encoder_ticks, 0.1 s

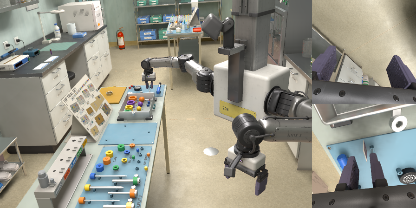R joints 92 123 -100 54 95 -82 -114, -57 -878 73, 0 0 -100, 70 -72 0, 24. L joints 116 57 -104 95 105 -96 37, 525 358 264, 0 0 -100, 0 -100 0, 94. Torso joints 294. Base. Camera 1147 779 864, -55 -73 -42, -77 63 -8
3089,3451,909,2659,3125,1111,749,24,3371,2693,860,3130,3241,951,2475,94,294,0,0,2048

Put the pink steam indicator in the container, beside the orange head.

3088,3453,910,2664,3123,1113,752,24,3371,2693,860,3130,3241,951,2475,94,294,0,0,2048
